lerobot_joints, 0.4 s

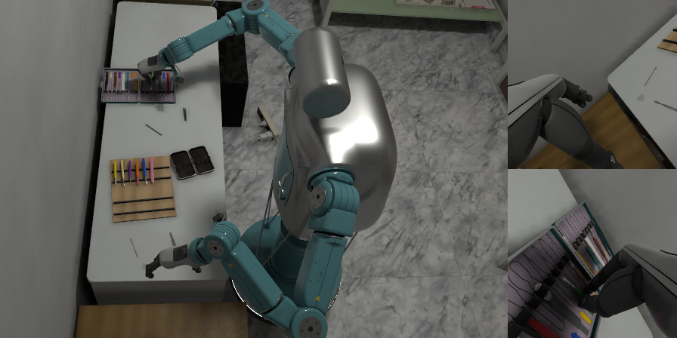R joints 65 70 -72 96 37 -55 40, 548 -473 202, -2 -32 -95, 100 -5 0, 0, tips 15 36 125, 16 55 127, 6 44 72. L joints 34 60 -12 131 51 -90 40, 465 322 334, 0 0 -100, -100 0 0, 96, tips 15 12 123, 21 -106 124, 4 -106 125. Torso joints 256. Base. Camera 471 874 1598, -15 -56 -82, -99 9 13
{"right_j1.pos": 64.6, "right_j2.pos": 69.6, "right_j3.pos": -72.3, "right_j4.pos": 96.2, "right_j5.pos": 37.2, "right_j6.pos": -55.2, "right_j7.pos": 39.7, "right_grip.pos": 0, "right_thumb_x.pos": 14.8, "right_thumb_y.pos": 36.4, "right_thumb_z.pos": 124.8, "right_index_x.pos": 16.0, "right_index_y.pos": 55.0, "right_index_z.pos": 126.5, "right_middle_x.pos": 6.1, "right_middle_y.pos": 43.5, "right_middle_z.pos": 72.0, "left_j1.pos": 33.6, "left_j2.pos": 60.3, "left_j3.pos": -12.2, "left_j4.pos": 130.6, "left_j5.pos": 51.0, "left_j6.pos": -90.5, "left_j7.pos": 40.2, "left_grip.pos": 100, "left_thumb_x.pos": 15.1, "left_thumb_y.pos": 12.0, "left_thumb_z.pos": 123.1, "left_index_x.pos": 21.2, "left_index_y.pos": -105.7, "left_index_z.pos": 124.2, "left_middle_x.pos": 4.1, "left_middle_y.pos": -106.2, "left_middle_z.pos": 125.3, "t1.pos": 256.0, "forward.pos": 0.0, "left.pos": 0.0, "turn_left.pos": 0.0}

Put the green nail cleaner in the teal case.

{"right_j1.pos": 64.4, "right_j2.pos": 68.9, "right_j3.pos": -72.2, "right_j4.pos": 97.6, "right_j5.pos": 36.1, "right_j6.pos": -56.6, "right_j7.pos": 40.9, "right_grip.pos": 0, "right_thumb_x.pos": 15.1, "right_thumb_y.pos": 39.7, "right_thumb_z.pos": 123.9, "right_index_x.pos": 16.8, "right_index_y.pos": 51.0, "right_index_z.pos": 125.4, "right_middle_x.pos": 6.1, "right_middle_y.pos": 43.5, "right_middle_z.pos": 71.9, "left_j1.pos": 33.6, "left_j2.pos": 60.3, "left_j3.pos": -12.2, "left_j4.pos": 130.7, "left_j5.pos": 51.1, "left_j6.pos": -90.5, "left_j7.pos": 40.2, "left_grip.pos": 100, "left_thumb_x.pos": 15.1, "left_thumb_y.pos": 12.0, "left_thumb_z.pos": 123.1, "left_index_x.pos": 21.2, "left_index_y.pos": -105.7, "left_index_z.pos": 124.2, "left_middle_x.pos": 4.1, "left_middle_y.pos": -106.2, "left_middle_z.pos": 125.3, "t1.pos": 256.0, "forward.pos": 0.0, "left.pos": -0.1, "turn_left.pos": 0.0}
